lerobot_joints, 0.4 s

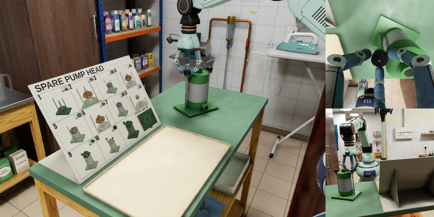R joints 14 40 61 2 72 109, 594 -145 995, -1 0 -100, -55 -84 0, 35, tips 0 -25 146, 22 13 147, -22 13 147. Torso joints 258. Base. Camera 147 805 1296, 46 -78 -42, -86 -51 1
{"j1.pos": 13.7, "j2.pos": 39.8, "j3.pos": 60.8, "j4.pos": 2.2, "j5.pos": 71.7, "j6.pos": 108.9, "grip.pos": 24, "thumb_x.pos": 0.0, "thumb_y.pos": -25.2, "thumb_z.pos": 146.5, "index_x.pos": 21.7, "index_y.pos": 12.6, "index_z.pos": 146.6, "middle_x.pos": -22.4, "middle_y.pos": 12.6, "middle_z.pos": 147.2, "t1.pos": 258.5, "forward.pos": 0.0, "left.pos": 0.0, "turn_left.pos": 0.0}

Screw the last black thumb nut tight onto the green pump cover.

{"j1.pos": 13.6, "j2.pos": 39.5, "j3.pos": 61.3, "j4.pos": 2.0, "j5.pos": 71.1, "j6.pos": 55.1, "grip.pos": 25, "thumb_x.pos": 0.0, "thumb_y.pos": -26.3, "thumb_z.pos": 146.5, "index_x.pos": 22.1, "index_y.pos": 12.7, "index_z.pos": 146.5, "middle_x.pos": -22.7, "middle_y.pos": 12.7, "middle_z.pos": 147.1, "t1.pos": 258.5, "forward.pos": 0.0, "left.pos": 0.1, "turn_left.pos": 0.0}
